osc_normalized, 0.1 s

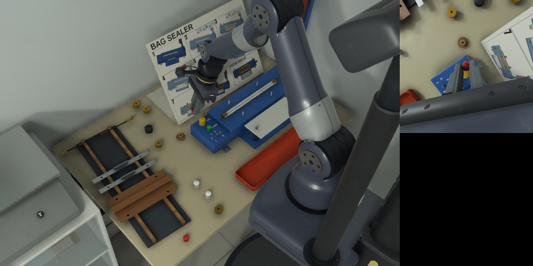R 524 -12 115, 12 27 -95, 92 -40 1, 15. Base. Camera -176 714 1185, 44 -47 -76, -73 -68 0

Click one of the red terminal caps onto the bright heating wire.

[-0.094, -0.121, 0.009, -0.001, 0.001, 0.077, 1.00, 0.000, 0.000, 0.000]
